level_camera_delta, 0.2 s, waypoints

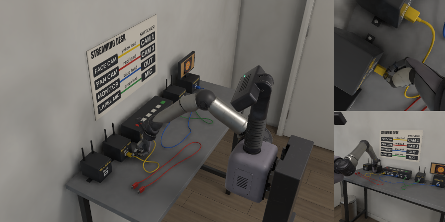R -159 1128 1286, -73 43 -52, 28 89 35, 0, tips 16 41 101, 17 55 105, 4 34 54, -8 32 49. Base. Camera 1164, 0 56 83, 100 0 0

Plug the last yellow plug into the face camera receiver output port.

R491499505500500501501t503501501i501497500m500500500r500500500 B500500500
